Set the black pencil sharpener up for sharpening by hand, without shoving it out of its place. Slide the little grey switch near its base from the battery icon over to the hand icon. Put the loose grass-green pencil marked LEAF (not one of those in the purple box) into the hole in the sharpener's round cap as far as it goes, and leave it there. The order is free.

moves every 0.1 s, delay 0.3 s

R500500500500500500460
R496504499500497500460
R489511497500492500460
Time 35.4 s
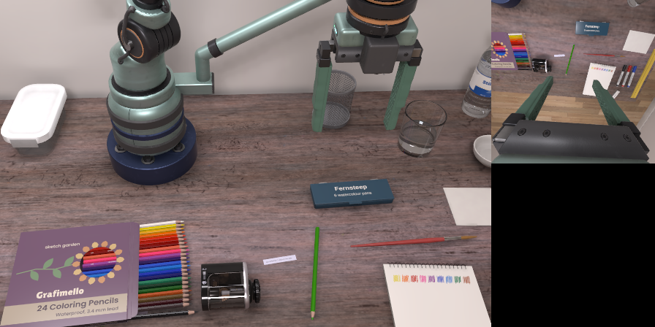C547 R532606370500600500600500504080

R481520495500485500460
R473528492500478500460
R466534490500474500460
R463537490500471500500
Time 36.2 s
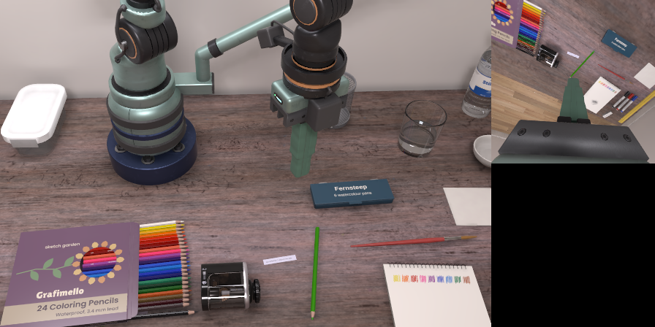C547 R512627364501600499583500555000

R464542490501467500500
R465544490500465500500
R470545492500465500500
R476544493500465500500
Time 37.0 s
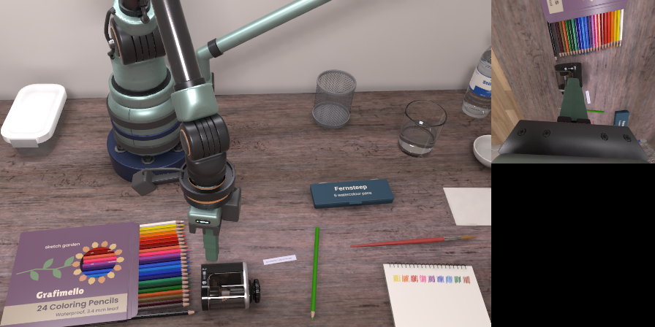C547 R485663356500600500503500600000

hold
hold
hold
hold
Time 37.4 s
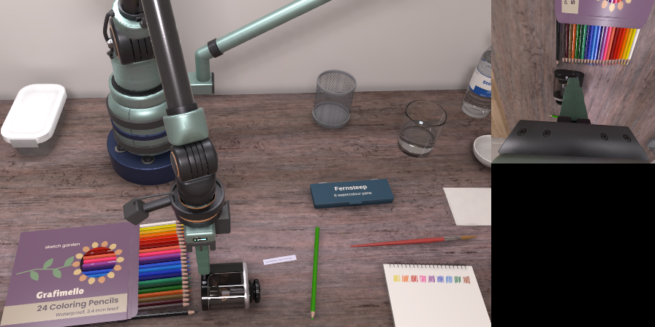C547 R483667356500600500491500600000

R500502500
R500504500
R500505501
R500504501
R499504500
R499505500
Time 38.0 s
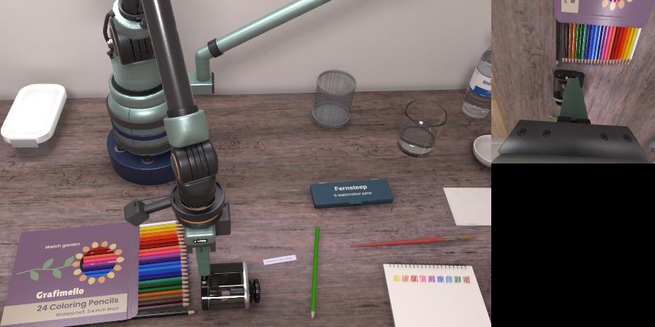C547 R483669356500600500491500600000

R500505500
R500505500
R500505500
R500500500
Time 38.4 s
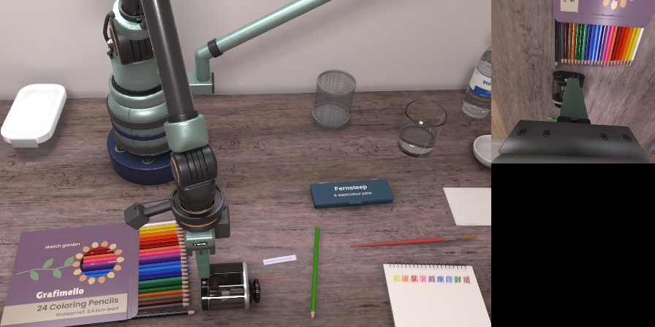C547 R482671356500600500491500600000

hold
hold
hold
hold
hold
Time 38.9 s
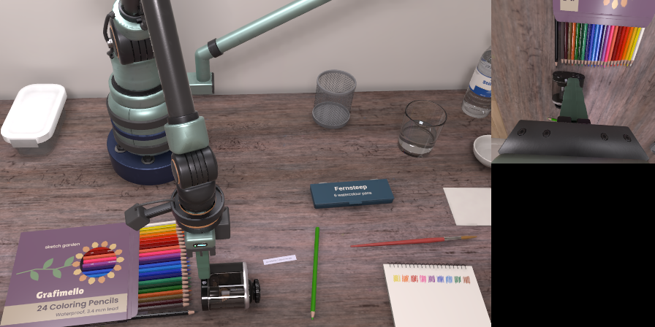C547 R482671356500600500491500600000

R500502500
R500503500
R500503499
R500503498
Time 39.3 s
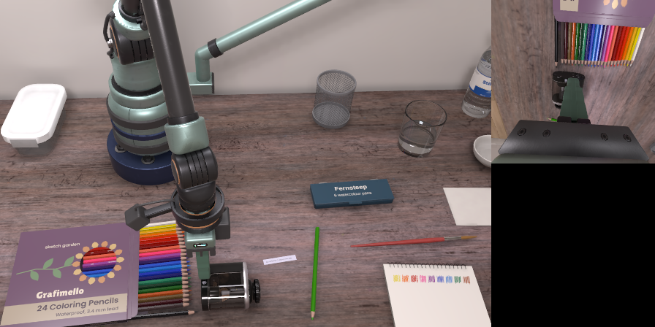C547 R482671356500600500491500600000

R500503496
R500503496
R500503497
R500502499
R500500499
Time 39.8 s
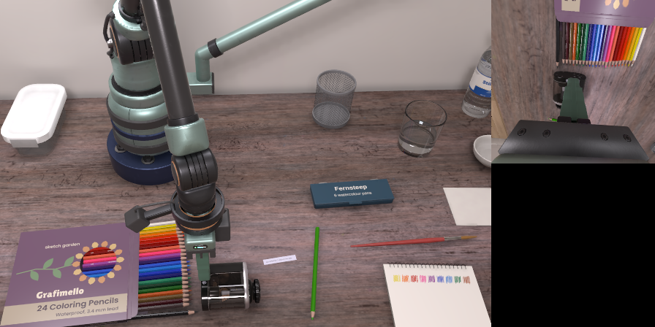C547 R483671355500600500491500600000

R500495499
R500483499
R500474500
R500481500
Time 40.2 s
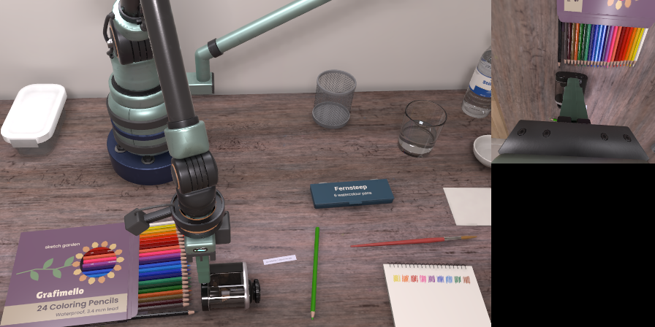C547 R483671354500600500491499600000

hold
hold
R500500500
R501500500500498500526
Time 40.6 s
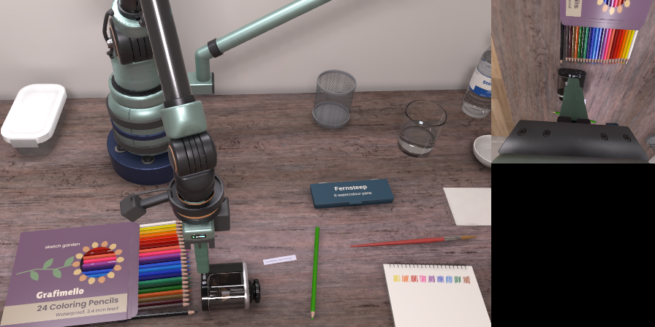C547 R483663354500600500491500600000

R508501501500493500500
R516503501500487500500
R527504502500477500500
R536506503500470500500
R542507504500464500500
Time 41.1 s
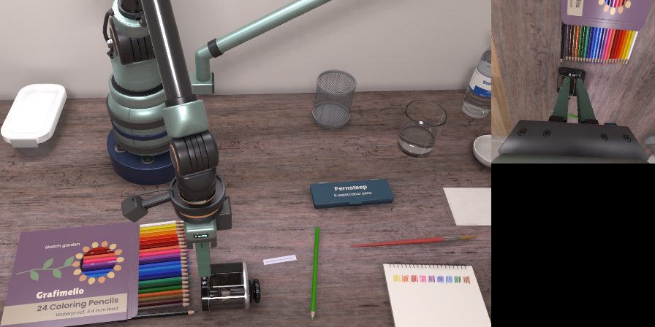C547 R485663354500600500484500599026

R545508504499462499500
R547509503499460499500
R546510503500460500500
R543512503500463500500
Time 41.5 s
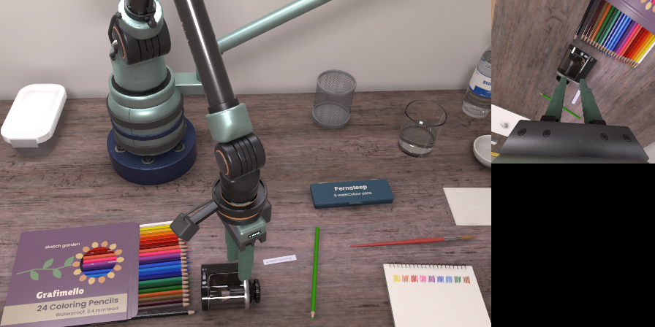C547 R501666356500600500441499581026

R540513503500467499500
R531512503499474499500
R520509502500482499500
R510505500500491500500
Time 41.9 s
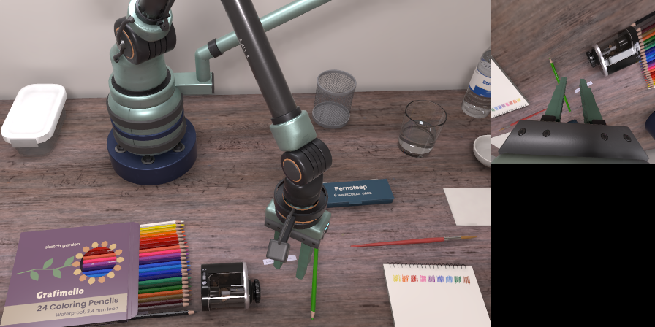C547 R520671357500600500407500536026

hold
R500500500
R500500500
R500501500
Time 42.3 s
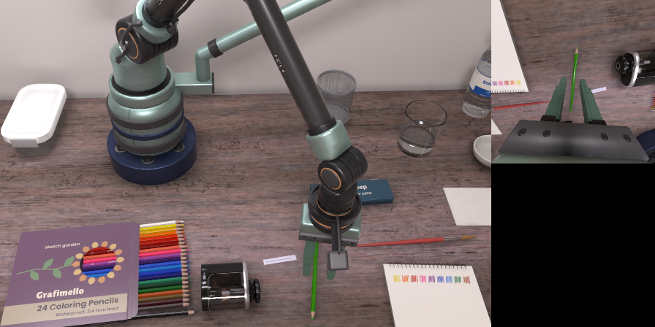C547 R528674358500600500401500515026

R499506501
R498511501
R498515501
R498515501
R499512501
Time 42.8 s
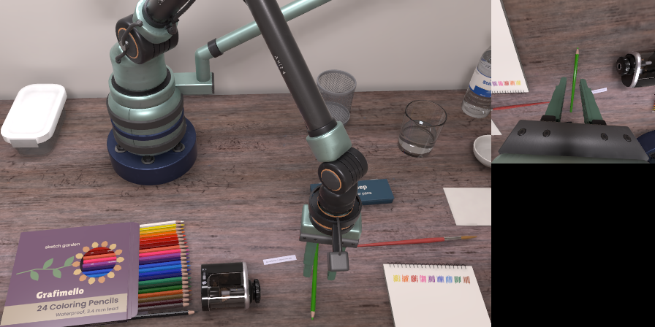C547 R528676358500600500401500515026

R500508500
R500504499
hold
R500500500
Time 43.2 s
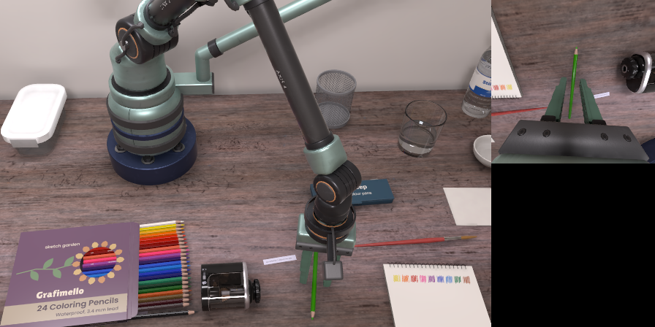C547 R527682359500600500401500515026

hold
R500500500500500500474
R500500500
hold
hold
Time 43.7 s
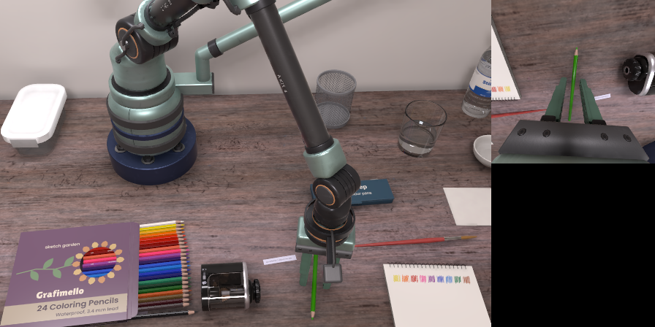C547 R527682359500600500401500515026

R500499500
R500492500500501500500
R500485500500504500500
R500485498500516500500
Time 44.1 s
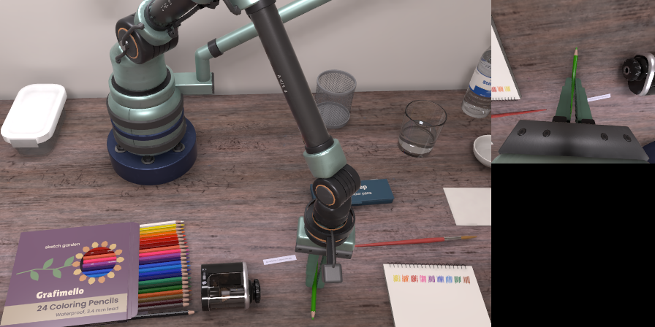C547 R527682359500600500401500515006

R500490496500529500500
R500494494500535500500
R500497495500536500500
R500499495500537500500
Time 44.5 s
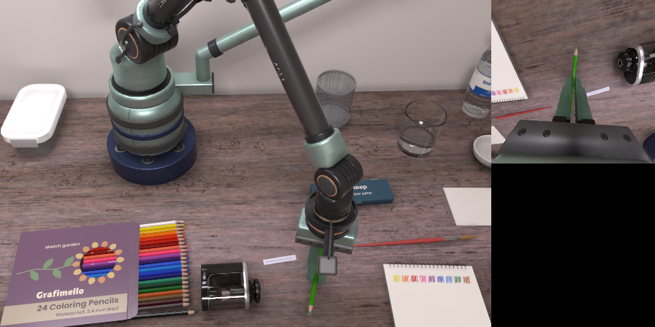C547 R527677358500600500407500538006

R500500495500537500500
R499501495500536500500
R498501495500536500500
R497501495500534500500
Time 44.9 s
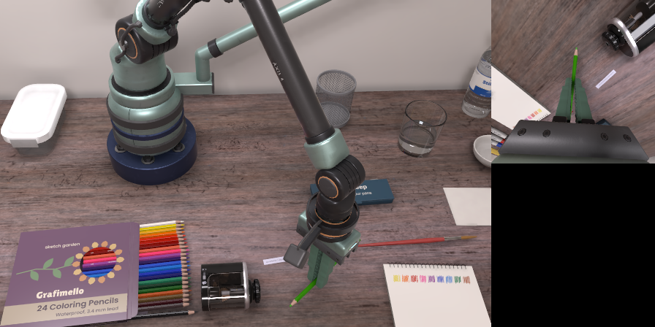C547 R527676355500600500440500580006

R496502495500530500500
R493503497500520500500
R491503499500509500500
R493502500
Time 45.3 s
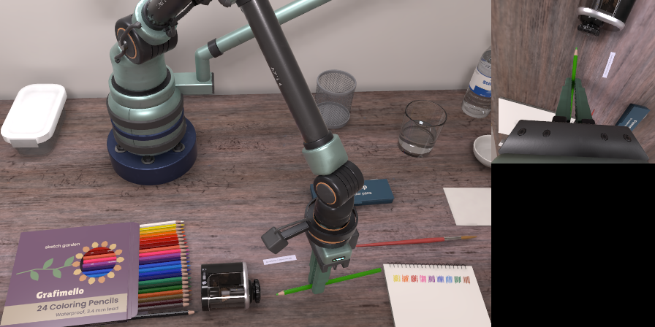C547 R526676353500600500486500599006

hold
hold
hold
R496500500499500499500
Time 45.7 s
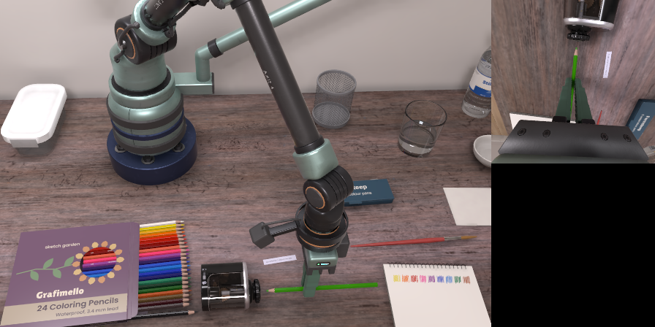C547 R523677353500600500494500600006

R491500501
R488499501499501499500
R488500500
R488500499500500500500
R488500499
